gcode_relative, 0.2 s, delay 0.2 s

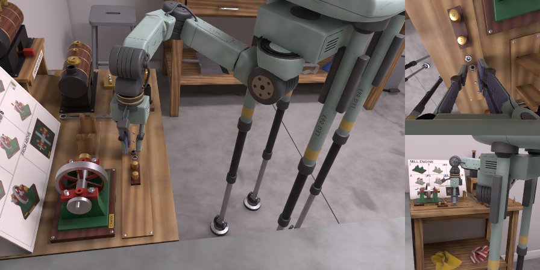R 598 -149 44, 0 0 -100, 67 -74 0, 21. Base. Camera 955 425 666, -56 -51 -65, -73 68 9

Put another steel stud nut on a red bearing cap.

G91 G1 X0.0 Y0.0 Z-2.7 A0.0 B0.0 C1.7 S21.2
